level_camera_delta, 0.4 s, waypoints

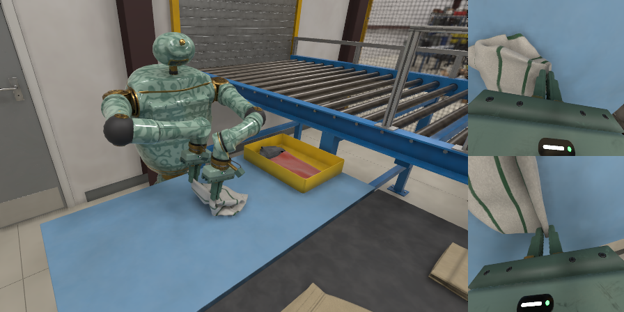R -147 572 894, -14 98 -12, -77 -18 -61, 12. L -54 570 778, -15 98 -10, -77 -18 -61, 4. Base. Camera 655, 1 46 89, 100 -3 0

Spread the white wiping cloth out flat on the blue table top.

R444551470496500505512 L444553467495499505520 B500500500
